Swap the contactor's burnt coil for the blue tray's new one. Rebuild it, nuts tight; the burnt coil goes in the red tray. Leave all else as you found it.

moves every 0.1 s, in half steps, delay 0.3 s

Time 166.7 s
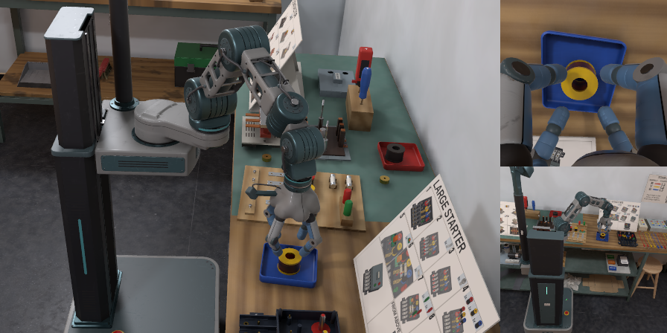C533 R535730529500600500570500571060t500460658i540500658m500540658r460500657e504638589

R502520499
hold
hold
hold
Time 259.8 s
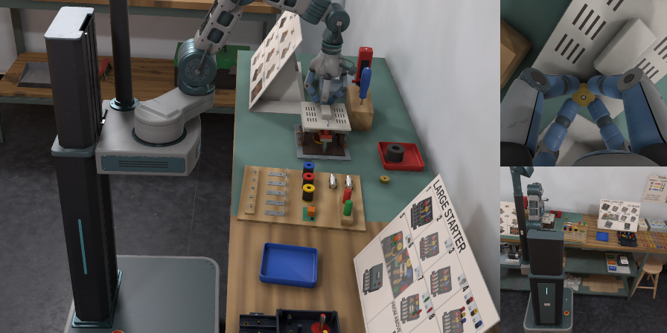C533 R570718687500600500401500514021t500480657i520500657m500521657r479500657e502630682

R500500500500596500500t500508496i488500494m500488494
R500500500500608500500t500509496i486500493m500486494r515500493
R500500500498612501500t500510495i484500492m500484492r517500492
R500500500498612501500t500511495i483500491r518500491e497508509
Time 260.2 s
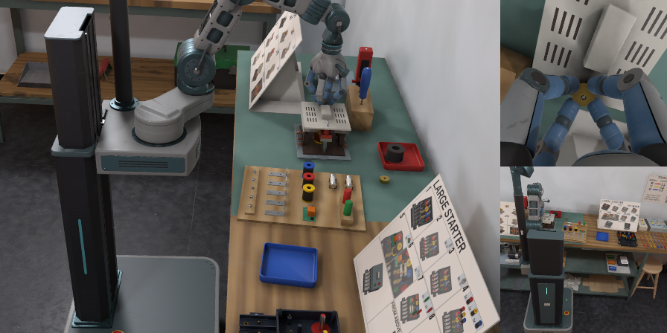C533 R570718687500600501413499550021t500480657i520500657m500521657r480500657e502630682

R500500500498612501500
R500498500500612500500m500484492
R500500500500610500500
R500500500498610501500
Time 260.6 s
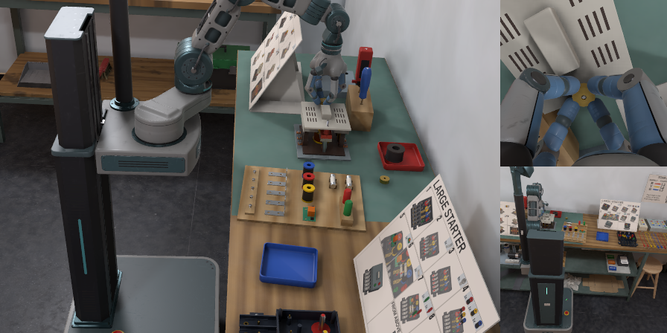C533 R570718687500600500476499597021t500481657i519500657m500520657r480500657e501631683

R500500500498612501500
R502500499498612501500
R502498499500612500500e499510506
R502500499500604500500
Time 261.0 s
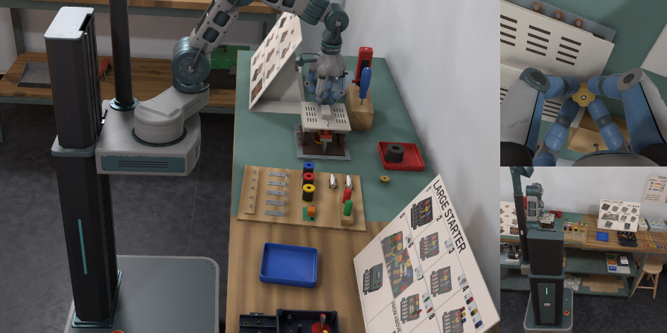C533 R570718688500600500553500585020t500481657i519500657m500520657r480500657e501632684

R500500500500588500500
R502500499500562500500
R502498499500530500500
Rt500510495i485500492m500486493r516500492
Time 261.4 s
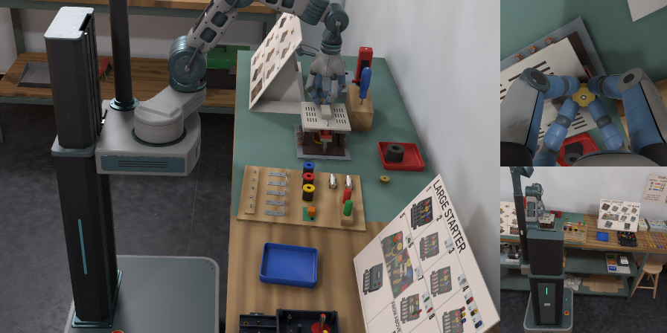C533 R570718688500600500597500523021t500480657i519500657m500520656r480500657e500633685

Rt500511495i483500492m500484492r517500491
hold
Rt500508496i487500494m500488494r513500494
R502500499500498500500t500503499i496500498m500496498r505500498
R500500500500494500500t500499500i501500500m500501500r499500500
R500500500500492500500t500497500i503500500m500503500r497500500
